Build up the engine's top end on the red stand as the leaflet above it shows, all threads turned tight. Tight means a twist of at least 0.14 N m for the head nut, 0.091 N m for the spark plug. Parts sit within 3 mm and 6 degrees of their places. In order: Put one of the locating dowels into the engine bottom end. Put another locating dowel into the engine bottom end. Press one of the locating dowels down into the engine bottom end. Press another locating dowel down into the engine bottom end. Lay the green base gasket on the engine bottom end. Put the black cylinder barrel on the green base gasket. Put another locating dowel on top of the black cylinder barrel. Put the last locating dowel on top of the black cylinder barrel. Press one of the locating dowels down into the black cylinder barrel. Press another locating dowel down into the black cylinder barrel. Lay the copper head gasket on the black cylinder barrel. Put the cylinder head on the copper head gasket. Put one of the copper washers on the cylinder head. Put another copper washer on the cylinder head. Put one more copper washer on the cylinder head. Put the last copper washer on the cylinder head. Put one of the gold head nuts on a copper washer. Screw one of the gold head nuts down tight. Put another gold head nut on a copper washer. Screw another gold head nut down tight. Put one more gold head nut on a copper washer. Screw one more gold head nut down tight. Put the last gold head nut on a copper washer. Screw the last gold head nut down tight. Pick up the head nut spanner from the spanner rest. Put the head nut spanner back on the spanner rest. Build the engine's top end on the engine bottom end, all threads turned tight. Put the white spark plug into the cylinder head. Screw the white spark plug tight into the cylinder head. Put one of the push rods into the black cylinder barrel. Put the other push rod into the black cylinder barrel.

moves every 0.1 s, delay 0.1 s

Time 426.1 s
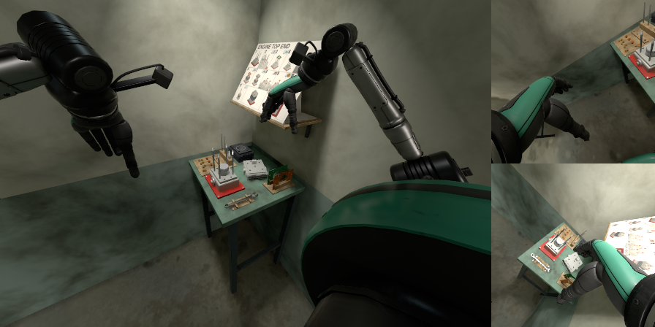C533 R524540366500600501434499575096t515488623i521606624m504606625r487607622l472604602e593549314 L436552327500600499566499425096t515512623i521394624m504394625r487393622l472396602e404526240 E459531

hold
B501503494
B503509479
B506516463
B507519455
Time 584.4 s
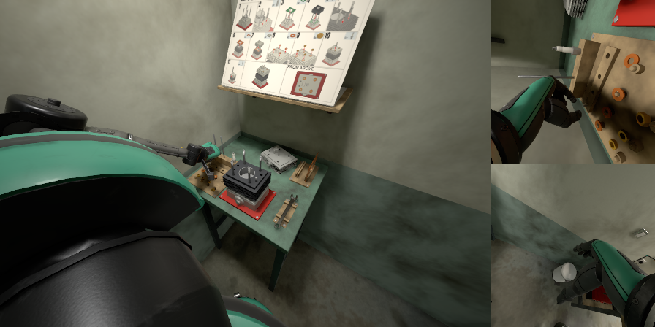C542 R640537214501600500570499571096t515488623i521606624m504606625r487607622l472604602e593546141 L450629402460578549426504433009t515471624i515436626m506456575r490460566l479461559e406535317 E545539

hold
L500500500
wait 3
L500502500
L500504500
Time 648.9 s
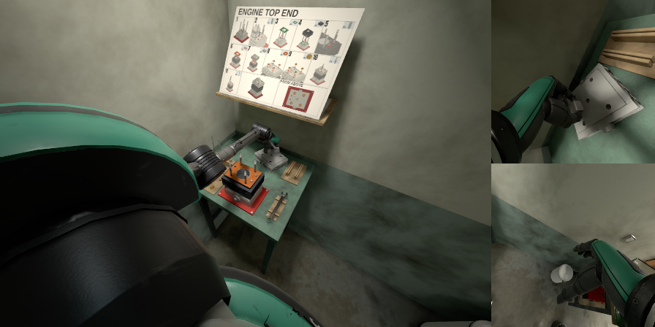C545 R644537223501600500568499573096t515488623i521606624m504606625r487607622l472604602e601550154 L529645417482595525418500443012t515473624i515435626m506457574r490460566l478461560e470580325 E543545

Lt503467487i506532485r500500497
Lm500500497r500500497l501500497
L500499499m500500497r500500497
L499499498i506532485m500500497r500500497l501500498
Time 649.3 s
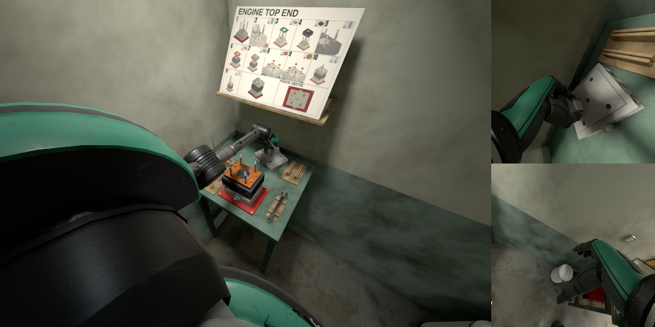C545 R644537223501600500568499573096t515488623i521606624m504606625r487607622l472604602e601550154 L529645417482595525418500443009t515471624i515436625m506456571r490460562l479461556e470580325 E543545

L497499496500499500500m500500497r500500497l500500498
L496499494499498500500
L493499491499497500500m500500497r500499497l500500498
L491499488500496500500
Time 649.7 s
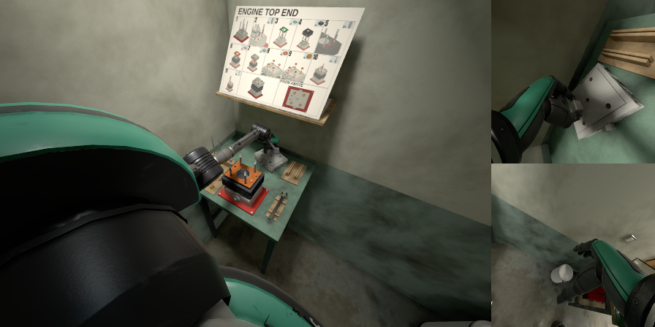C545 R644537223501600500568499573096t515488623i521606624m504606625r487607622l472604602e601550153 L528645415482595524419499442009t515470624i515436625m506456567r490460559l479461554e468581324 E543545

L489499486500496500500m500500497l500499498
L488499484500495500500
L488499484500495500500m500499498r499499499l500499499
L488499484500495501500
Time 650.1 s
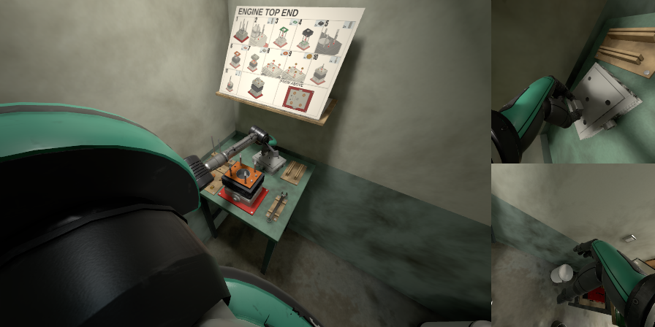C545 R644537223501600500568499573096t515488623i521606624m504606625r487607622l472604602e601550153 L524645410480595524423500436009t517470624i515435625m506456564r490459557l479460552e462586321 E543545

L488499484499495501500
L488499484499495500500t500471487r500498499l500499499
L488499484500495500500
L488499485500495500500
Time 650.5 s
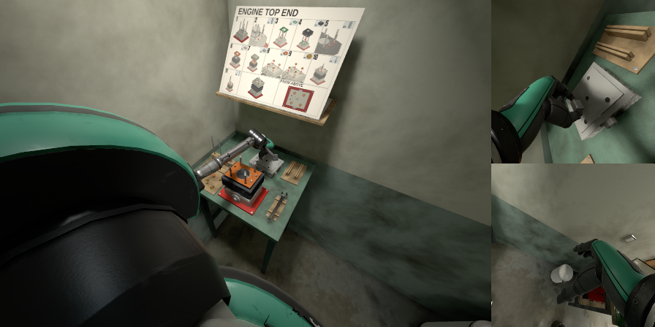C545 R644537223501600500568499573096t515488623i521606624m504606625r487607622l472604602e601550153 L519645404478595522428499431009t518469624i515435626m506455563r490457556l478459551e455589317 E543545

L491499489500496500500
L494499492t499472488i507535484
hold
L498499497t498473489
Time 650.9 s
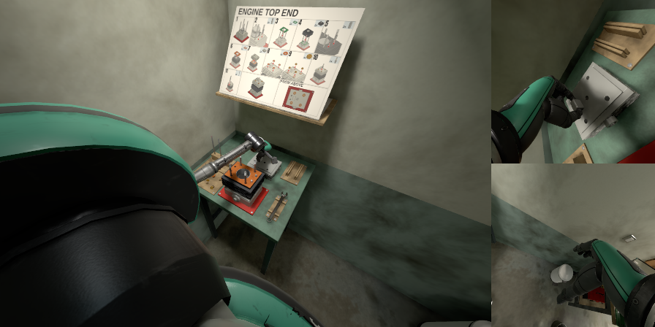C545 R644537223501600500568499573096t515488623i521606624m504606625r487607622l472604602e601550153 L516645401477595521431500428008t518468623i515434626m506455563r490457556l478459551e451591314 E543545

L499499499499500500500
hold
hold
Lt497478492i505528489
Lt499492498i502510498
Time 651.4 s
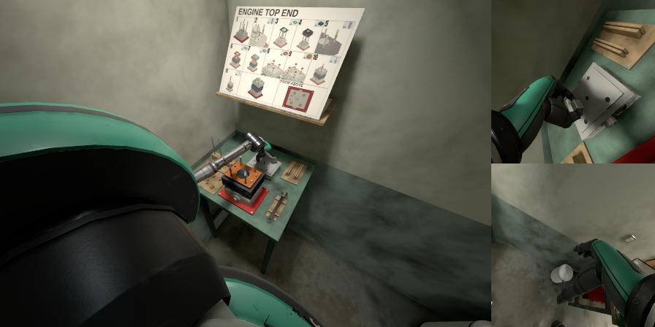C545 R644537223501600500568499573096t515488623i521606624m504606625r487607622l472604602e601550154 L516645401477595520431499427009t518469624i515435626m506455563r490457556l478459551e451591314 E543545

Lt500501500i499500500
Li499499500
Lt500501500i500499500
Lt500502500i500498500
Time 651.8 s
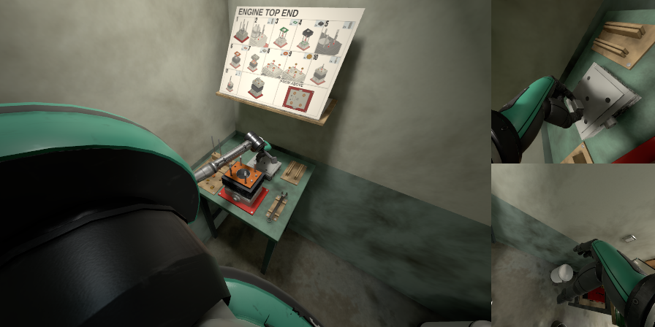C545 R644537223501600500568499573096t515488623i521606624m504606625r487607622l472604602e601550154 L516645401477595520431499427012t518471624i515432626m506455563r490457556l478459551e451591314 E543545

Lt499506500i500495499m500500502r500501501l500501501
Lt498511500i500490499m500501506r500500503l501503503
Lt497509500i500493499m500500506r500501504l500501504
Lm500500506r500503505l501501503
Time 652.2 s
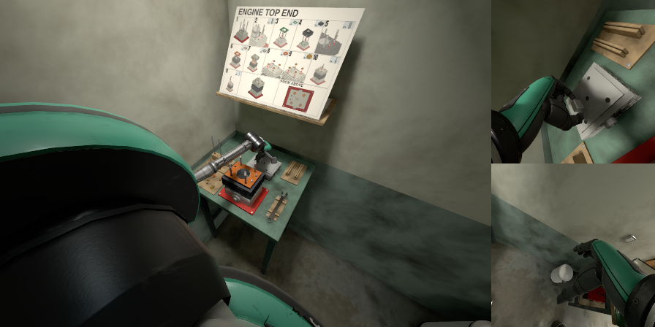C545 R644537223501600500568499573096t515488623i521606624m504606625r487607622l472604602e601550154 L516645401477595520431499428024t517479624i515425625m506456567r490457558l478461553e451591314 E543545

Lm500500505r500502506l501500505
Lm500501504
Lr500499503l500500503
L500497500m500500501r500500502l500500502
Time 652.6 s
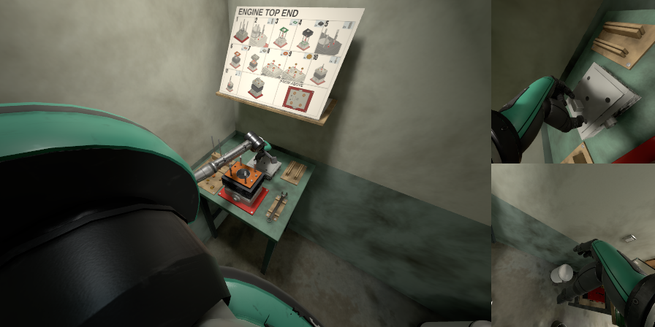C545 R644537223501600500568499573096t515488623i521606624m504606625r487607622l472604602e601550154 L516645401477595520431499428027t515482624i515423625m506457573r490460564l479461558e451591314 E543545

L500494500
L500489500m500500501
L499485499
L499482500
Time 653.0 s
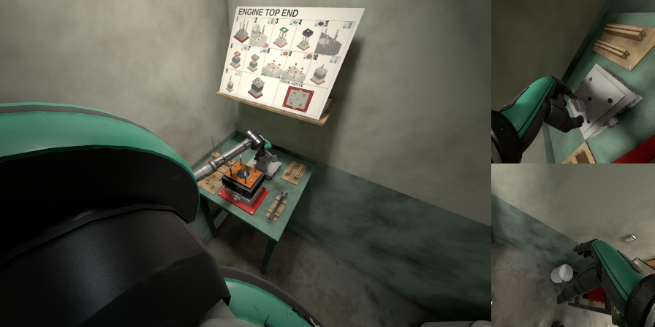C545 R644537223501600500568499573096t515488623i521606624m504606625r487607622l472604602e601550154 L516642401477595521431499428027t515483624i515423625m506457574r490460566l479461559e450591315 E543545

L499482500
L500486500
L500491500
hold
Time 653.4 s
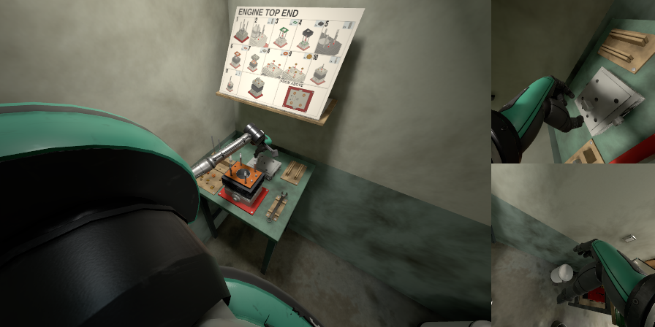C545 R644537223501600500568499573096t515488623i521606624m504606625r487607622l472604602e601550154 L516635401477595521431499428027t515483624i515423625m506457574r490460566l479461559e449590316 E543545

hold
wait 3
Lt500501501i500499501
Lt499507501i502491502m499499511
Lt500517501i504484501m498487533
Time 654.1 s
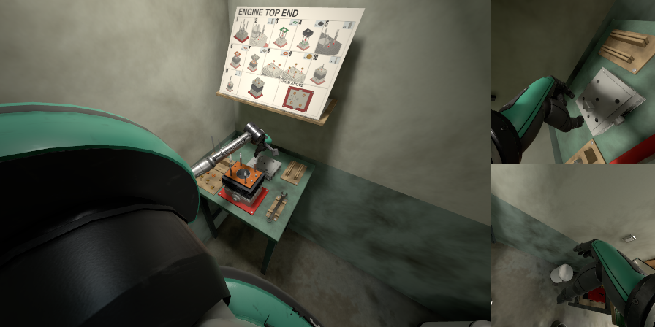C545 R644537223501600500568499573096t515488623i521606624m504606625r487607622l472604602e601550154 L516635401477595520431499428029t515484625i515422626m506457575r490460566l479461559e449589316 E543545

Lt500524499i505477499m499458546
Lt500522497i506481497m501445535
Lt500513498i505489498m502456516
Lm501475502
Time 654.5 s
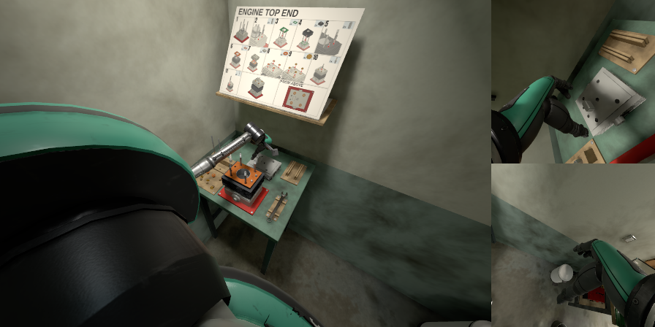C545 R644537223501600500568499573096t515488623i521606624m504606625r487607622l472604602e601550154 L516635401477595520431499428090t515509624i521397625m505410625r490460566l479461559e449589316 E543545

hold
hold
L499500500500497500500t500495502i500506501m500506500
L498501499499493499500t500490501i500512501m500512500
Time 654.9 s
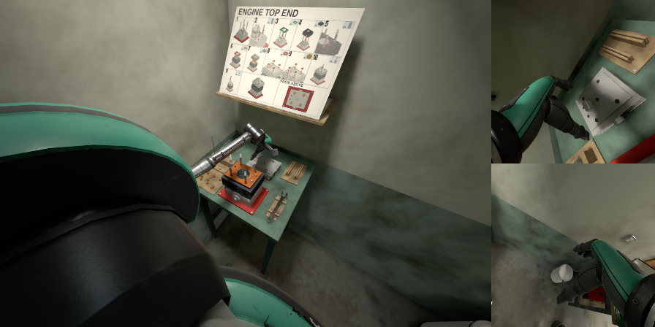C545 R644537223501600500568499573096t515488623i521606624m504606625r487607622l472604602e601550154 L516635401477595520431499427096t515512623i523396625m506395625r490460566l479461559e449589316 E543545

L497502499498489497500t500486501m500512500
L496503499497486496500i500506498m500505500
L494503499497484496500i500500499m500504500
L494503499497483496500t500502500m500502500
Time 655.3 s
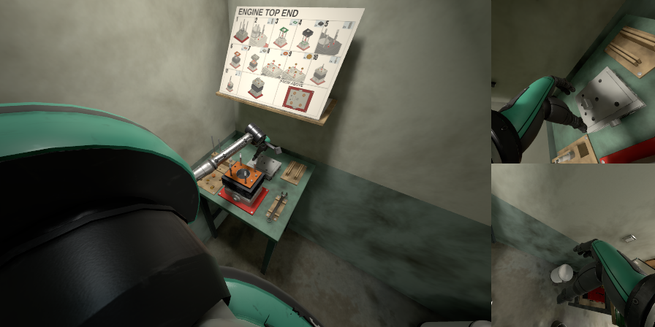C545 R644537223501600500568499573096t515488623i521606624m504606625r487607622l472604602e601550154 L514636400478597514444499417074t515497627i523409625m506407625r490460566l479461559e451591315 E543545

L495503499496483496500t500492500i500508500m500511499r500500498l500500499
L495502499496483496500t500501499i500502500m500501500r500501500l501500500
L495502498497483497500t500504498r500500501
L495503498497483497500t500505498r500500501l500500501
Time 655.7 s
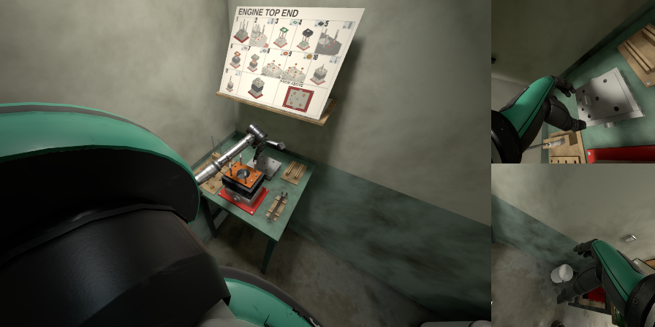C545 R644537223501600500568499573096t515488623i521606624m504606625r487607622l472604602e601550154 L512637399482598504466497406068t515495626i523412625m506412625r490460566l479461559e454593313 E543545

L495503498496483496500t500498500i500502500m500502500
L495502498496483496500t501481500i500510500m500510499r500500498l500500498
L496502498496483496500t500496500i500501500m500501500r500500499l501500500
L496502498496483496500t500504499i500496500m500496500r500500501
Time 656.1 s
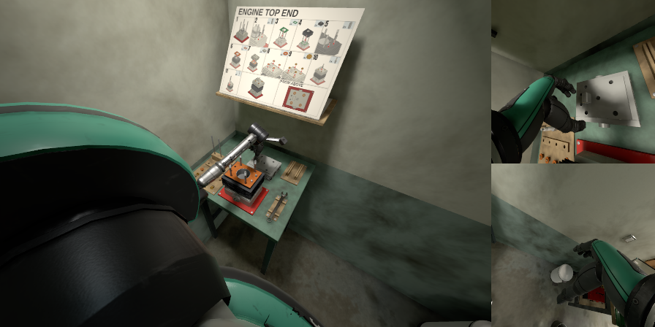C545 R644537223501600500568499573096t515488623i521606624m504606625r487607622l472604602e601550154 L510638398487599495490494401057t516488625i523416625m506416625r490460565l479461559e458594312 E543545

L496502498496484497500r500500501l500500501
L495501499496484497500e507498502
L496502499496484497500t500502500
L496502500496483496500
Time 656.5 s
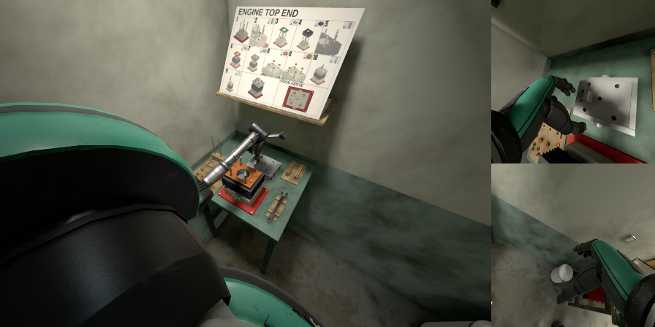C545 R644537223501600500568499573096t515488623i521606624m504606625r487607622l472604602e601550154 L509639397495599487513488402071t515496624i523410625m506410625r490460566l479461560e461594312 E543545

L497502499496483496500
L496501499496484497500
L497501499496484497500
L496502500496484496500
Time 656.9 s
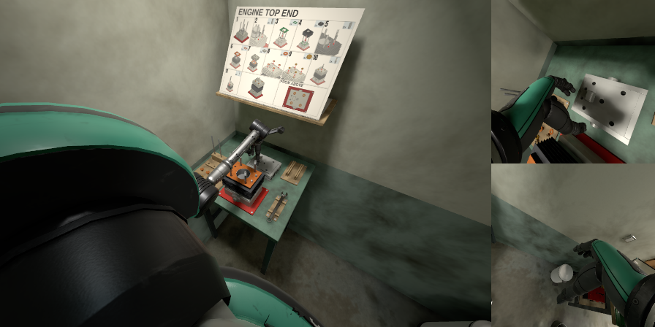C545 R644537223501600500568499573096t515488623i521606624m504606625r487607622l472604602e601550154 L508640397503598482534482408072t515497624i523410625m506410625r490460566l479461560e465593312 E543545

L496503499496484496500
L496502499496484496500
L497502499496483497500
L497503499496483497500
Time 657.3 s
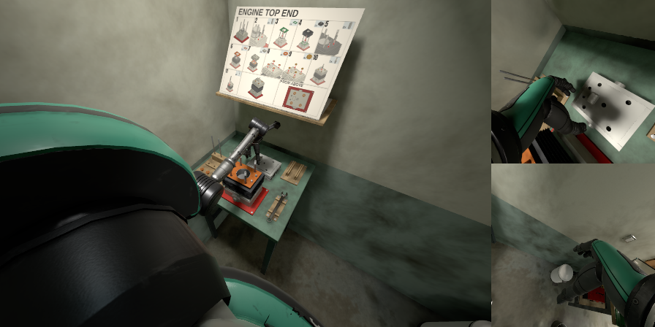C545 R644537223501600500568499573096t515488623i521606624m504606625r487607622l472604602e601550154 L507641396514597478554474420072t515497624i523410625m506410625r490460566l479461560e469592313 E543545

L497504499496484496500
L496505498496484496500
L497505499496485496500
L500505502496486496500
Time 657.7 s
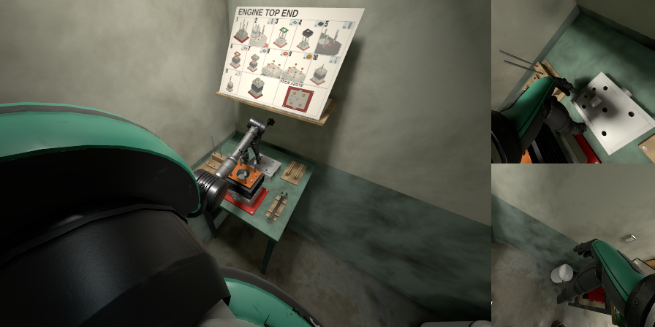C545 R644537223501600500568499573096t515488623i521606624m504606625r487607622l472604602e601550154 L506643396524594477569467436072t515497624i523410625m506410625r490460566l479461560e472591314 E543545

L505507508497490497500
L510507514499495499500
L510506515
L508503512
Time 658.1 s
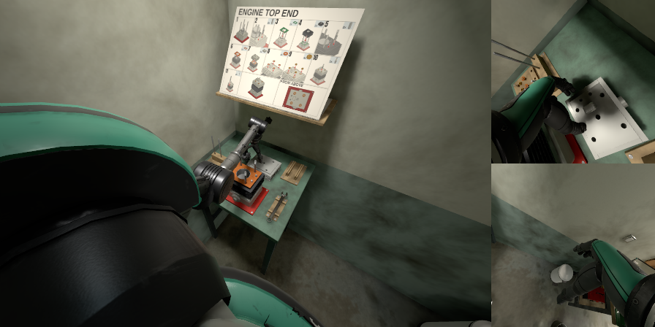C545 R644537223501600500568499573096t515488623i521606624m504606625r487607622l472604602e601550154 L509645399530593477575462446072t515497624i523410625m506410625r490460566l479461560e477586318 E543545

L504501506500500500500
L501500502
hold
hold
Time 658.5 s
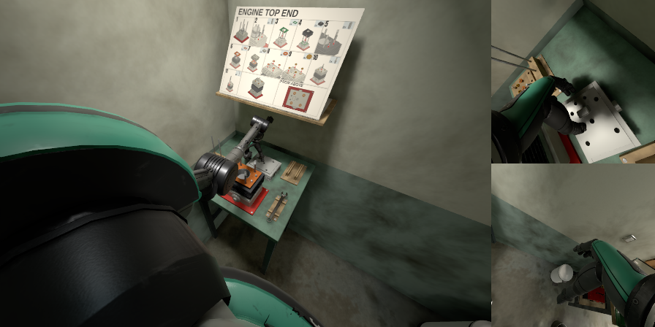C545 R644537223501600500568499573096t515488623i521606624m504606625r487607622l472604602e601550154 L510646402530593477575462446072t515497624i523410625m506410625r490460566l479461560e479582321 E543545

hold
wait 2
L501501501
L502503502
L503506504
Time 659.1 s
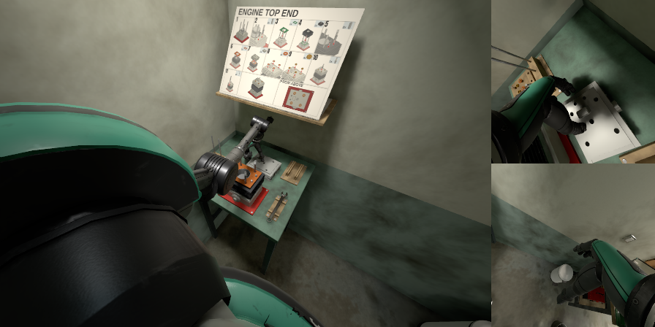C545 R644537223501600500568499573096t515488623i521606624m504606625r487607622l472604602e601550154 L510647402530593477575462446072t515497624i523410625m506410625r490460566l479461560e479582321 E543545

L503508506
L503507505
L502504504
hold
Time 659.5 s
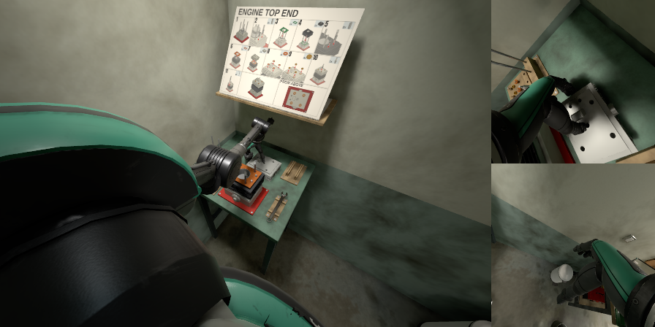C545 R644537223501600500568499573096t515488623i521606624m504606625r487607622l472604602e601550154 L511650404530593477575462446072t515497624i523410625m506410625r490460566l479461560e482578324 E543545

L500500501
L500500499500499500500
Lt500494500i500504500m500505500
L500500500
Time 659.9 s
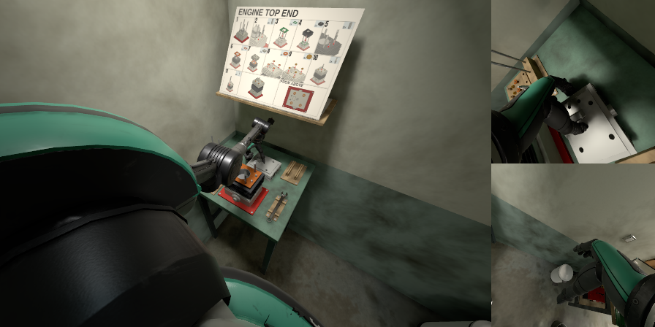C545 R644537223501600500568499573096t515488623i521606624m504606625r487607622l472604602e601550154 L512650404530593477575462446071t515497624i523410625m506410625r490460566l479461560e482576325 E543545

Lt500495500i500505500m500505500
Lt500495500i500505500m500505500
Lt500495500i500505500m500505500
Lt500501500i500505500m500501500
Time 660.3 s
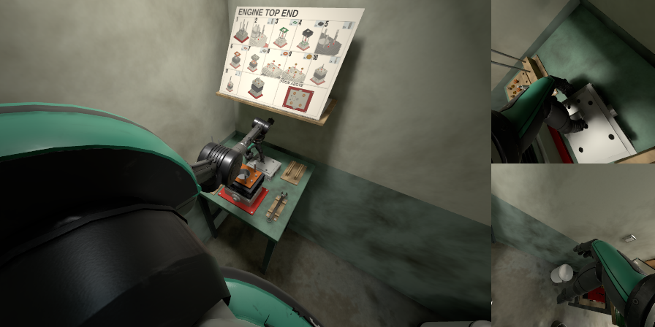C545 R644537223501600500568499573096t515488623i521606624m504606625r487607622l472604602e601550154 L512650404530593477576462446058t515490624i523417625m506417625r490460566l479461560e482576325 E543545

Lt500492500i500503500m500504500
Lt501474497i499511499m500511498r500500497l500500498
Lt503459490i499518497m500519495l501500497
Lt503458488i499521496m500521494r500500497
Lt503458488i499523496m500523494r500500497l501499497
L499499501t503460488i498524496r500500497
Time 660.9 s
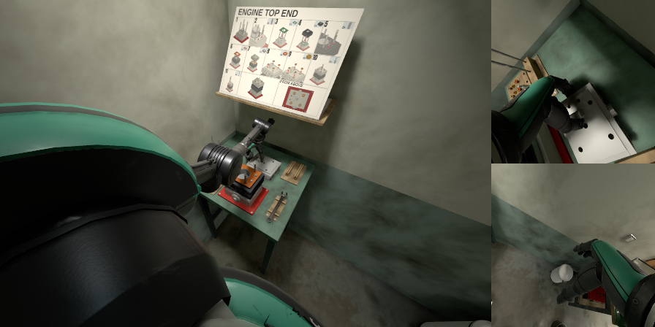C545 R644537223501600500568499573096t515488623i521606624m504606625r487607622l472604602e601550154 L512650404529593478576463446053t515486624i524418625m506418625r490460563l479461557e482577325 E543545

L499497501r500500497l500500498
L499495500r500500497l500500498
L498493499
L497491497m499524493r500499498l500499498
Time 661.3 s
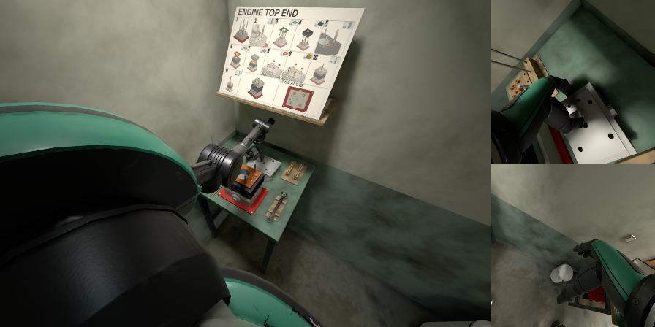C545 R644537223501600500568499573096t515488623i521606624m504606625r487607622l472604602e601550153 L511649404529593478576464446053t516485624i524417625m507417626r490460560l479460554e482577324 E543545

L496490495
L496489494
L496490494r499499499l500499499
L496488496
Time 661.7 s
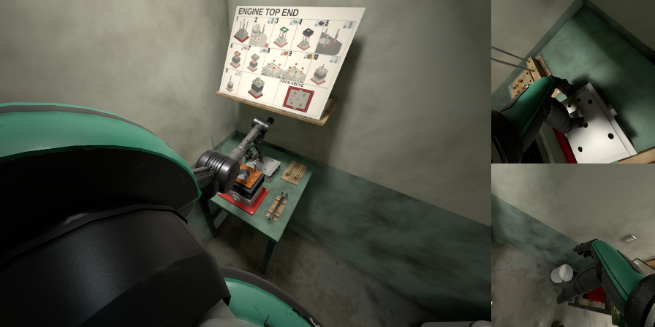C545 R644537223501600500568499573096t515488623i521606624m504606625r487607622l472604602e601550153 L510648402529593478576464446052t516484624i523417625m507417625r491459558l479460552e480581321 E543545

hold
L499492500r500499499
hold
hold
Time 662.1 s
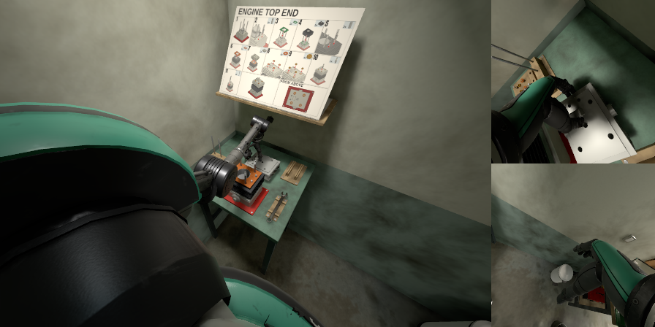C545 R644537223501600500568499573096t515488623i521606624m504606625r487607622l472604602e601550153 L509646401529593478576464446052t516484624i523417625m507417625r490458557l478459552e479583320 E543545

L499496499
hold
hold
L500494494
L501491487500501498500
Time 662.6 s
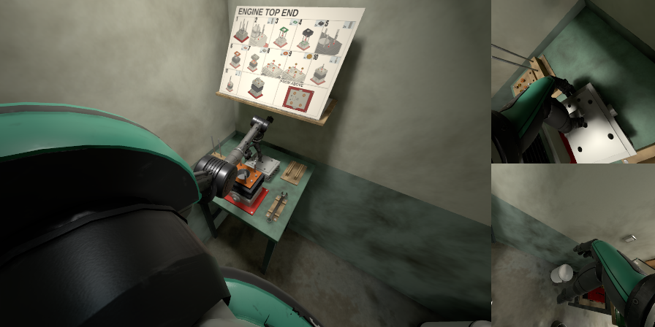C545 R644537223501600500568499573096t515488623i521606624m504606625r487607622l472604602e601550153 L509646401529593478576464446052t516484624i523417625m507417625r490458556l478459551e479583320 E543545

L505489477501501498500
L508487472502501498500
L514488470
L519488472e496511486
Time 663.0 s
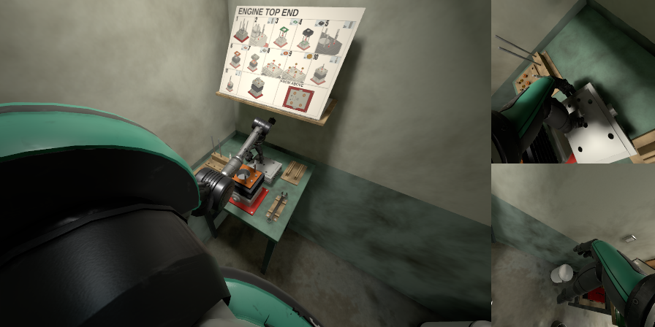C545 R644537223501600500568499573096t515488623i521606624m504606625r487607622l472604602e601550153 L511643393529594480575465444052t516484624i523417625m507417625r490458556l478459551e476591312 E543545

L524489474e497506492
L526491477500501498500e497503497
L528493479499501498500e501500499
L528493480e503498501
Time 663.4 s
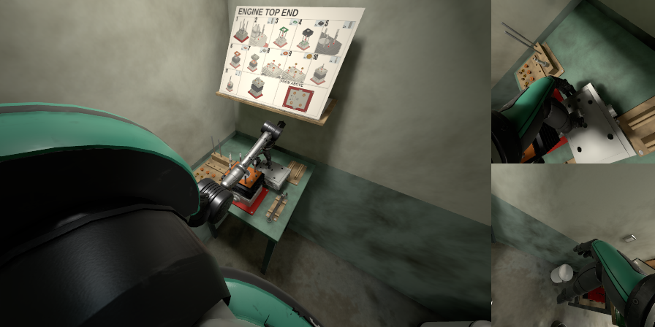C545 R644537223501600500568499573096t515488623i521606624m504606625r487607622l472604602e601550153 L520641383529594481575465443051t515484624i523418625m507417625r490458556l478459551e475594308 E543545

L529493479e505498502
L529493478e505497502
L527493477499501499500e505498501
L524492475e504498501
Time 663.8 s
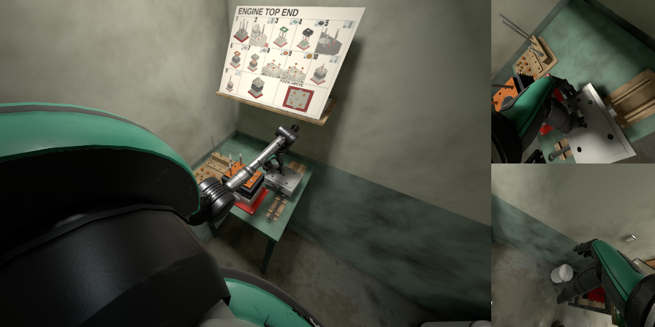C545 R644537223501600500568499573096t515488623i521606624m504606625r487607622l472604602e601550153 L532640374529594481575465443051t515484624i523418625m507417625r490458556l478459551e477594308 E543545

L520492472499501500500e502500500
L516490470500500501500e499500500
L511490468500500502500e496502499
L506490468500500502500t504462488m498525492r500499499e496504495
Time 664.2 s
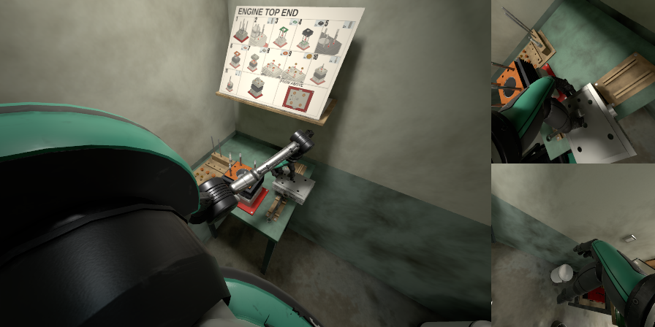C545 R644537223501600500568499573096t515488623i521606624m504606625r487607622l472604602e601550153 L541638363526595482575468442051t515484624i523418625m507417625r490458556l478459551e478593308 E543545

L500490471500501502500e495506492
L498489476500501501500e493504496
L497488480500501500500e480489523
L491486480499500500500m500523493e468476543
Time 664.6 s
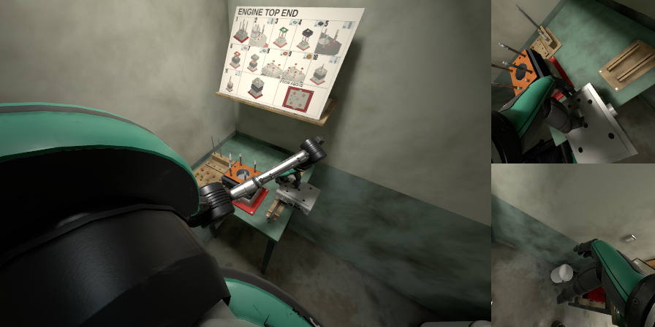C545 R644537223501600500568499573096t515488623i521606624m504606625r487607622l472604602e601550153 L542635352522596484576473441051t516484624i523418625m505418625r490457556l478459551e476595306 E543545

L481482481497500500500e463468546
L475479485494500498500e462471535
L472474493493500495500e461474526
L472472501492500493500e460474521
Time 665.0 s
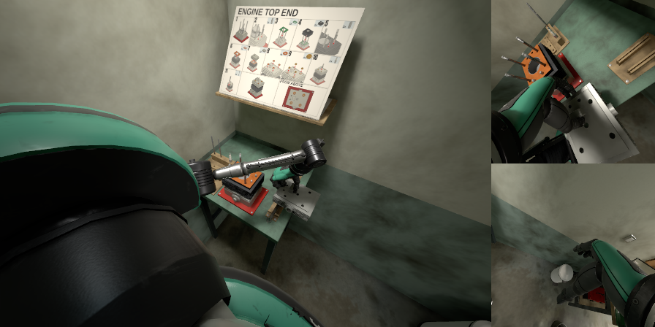C545 R644537223501600500568499573096t515488623i521606624m504606625r487607622l472604602e601550153 L536630344521596482576473441051t517485624i523419626m505419625r490457556l478459551e463585321 E543545

L474471506492500492500e461471519
L477468508493500492500e464468517
L480466507495499493500t501461488e468467515
L483464505496499494500e474466513
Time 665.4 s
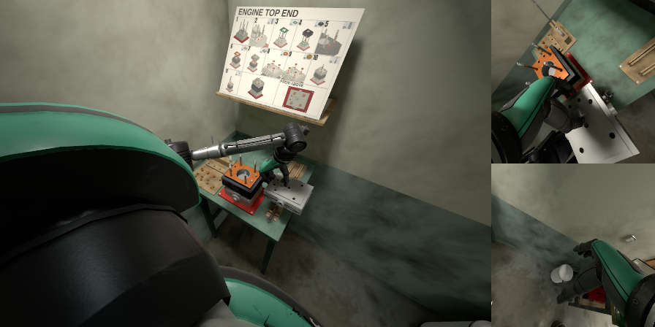C545 R644537223501600500568499573096t515488623i521606624m504606625r487607622l472604602e601550153 L526620345528592474573462444051t517484624i523418625m505419625r490457556l478459551e449574329 E543545

L486463502497498496500e479471510
L489461499e485472509
L491461497500498498500e490471509
L491462498e489472507
